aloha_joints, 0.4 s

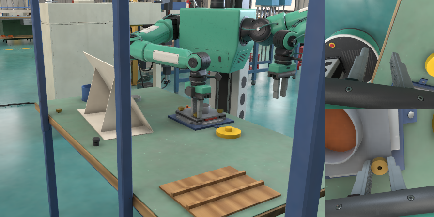R joints 81 -4 -93 83 -99 87 -72, 506 168 832, 1 0 -100, 35 94 0, 25. L joints 16 111 -28 136 98 -68 -71, 341 437 919, -1 -2 -100, 96 -29 0, 35. Torso joints 569. Base. Camera 1730 880 1262, -78 -56 -28, -58 81 1
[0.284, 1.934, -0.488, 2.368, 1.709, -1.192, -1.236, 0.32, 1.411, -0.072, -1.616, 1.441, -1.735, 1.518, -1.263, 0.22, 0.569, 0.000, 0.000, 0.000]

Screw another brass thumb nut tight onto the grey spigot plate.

[0.284, 1.934, -0.489, 2.368, 1.708, -1.191, -1.236, 0.32, 1.378, -0.073, -1.580, 1.443, -1.777, 1.555, -0.305, 0.00, 0.569, 0.000, 0.000, 0.000]
